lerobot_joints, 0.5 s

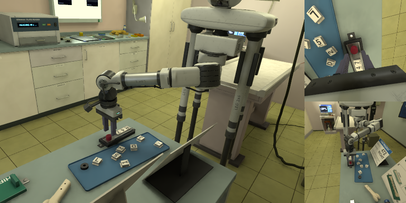R joints -19 104 101 94 74 80 117, 712 -244 55, -5 1 -100, -16 -99 0, 37. Torso joints 640. Camera 1306 279 552, -80 -44 -41, -52 85 8
{"j1.pos": -19.1, "j2.pos": 103.8, "j3.pos": 100.6, "j4.pos": 93.9, "j5.pos": 73.8, "j6.pos": 80.0, "j7.pos": 117.5, "grip.pos": 33, "t1.pos": 640.1}

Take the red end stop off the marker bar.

{"j1.pos": -19.3, "j2.pos": 102.8, "j3.pos": 101.5, "j4.pos": 94.1, "j5.pos": 75.0, "j6.pos": 78.8, "j7.pos": 117.5, "grip.pos": 25, "t1.pos": 640.1}
